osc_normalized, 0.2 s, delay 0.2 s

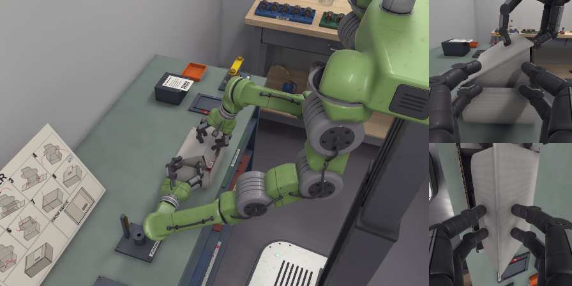R 453 -6 985, 38 4 -93, 92 10 38, 31, tips 18 -25 146, 18 22 145, -18 22 145, -18 -26 146. L 476 105 955, 11 -99 -2, -99 -11 0, 51, tips 19 34 147, 18 -33 147, -18 -34 147, -18 35 147. Base. Camera 56 866 1921, 28 -65 -70, -91 -42 2

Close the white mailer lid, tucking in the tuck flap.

[-0.010, -0.002, -0.017, 0.003, -0.041, 0.000, 0.74, 0.000, 0.006, -0.003, 0.000, 0.000, 0.000, 0.000, 0.000, 0.000, 0.000, 0.000, 0.000, 0.000, 0.000, 0.000, 0.000, 0.000, 0.000, 0.19, 0.000, 0.000, 0.000, 0.000, 0.000, 0.000, 0.000, 0.000, 0.000, 0.000, 0.000, 0.000, 0.000, 0.000, 0.000]
